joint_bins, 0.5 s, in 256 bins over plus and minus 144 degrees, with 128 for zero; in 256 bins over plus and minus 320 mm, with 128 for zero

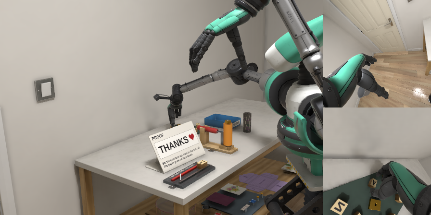R joints -59 120 30 55 84 -55 83, 516 -693 46, 1 0 -100, 15 -99 0, 27, tips 15 18 124, 15 76 126, 7 43 74, -10 40 66, -21 39 59. L joints 143 66 -72 91 94 -115 26, 378 356 511, 1 0 -100, -100 0 -1, 96, tips 15 12 123, 21 -106 124, 4 -106 125, -13 -107 122, -28 -104 102. Torso joints 246. Base. Camera 479 1275 652, 4 -97 -25, -100 -3 -4

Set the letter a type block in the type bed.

126 129 128 127 129 129 128 38 128 131 128 128 124 128 128 128 128 128 128 128 128 128 128 128 128 128 128 128 128 128 255 128 128 128 128 128 128 128 128 128 128 128 128 128 128 128 129 128 128 128
